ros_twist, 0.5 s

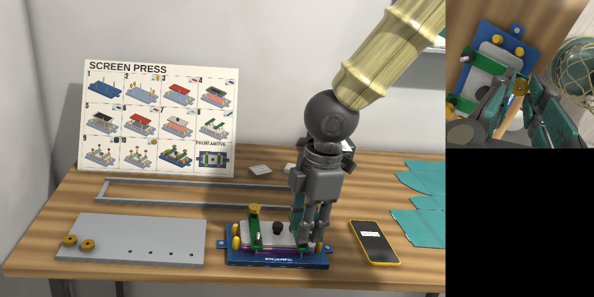R 564 -193 86, 0 1 -100, -95 30 1, 21. Base. Camera 172 249 533, 76 -47 -46, -49 -87 7

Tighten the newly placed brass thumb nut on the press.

twist: {linear: {x: 0.000, y: 0.000, z: 0.000}, angular: {x: 0.00, y: 0.00, z: 0.00}}
gripper: {position: 0.034}
cmd_vel: {linear: {x: 0.000, y: 0.000}, angular: {z: 0.000}}
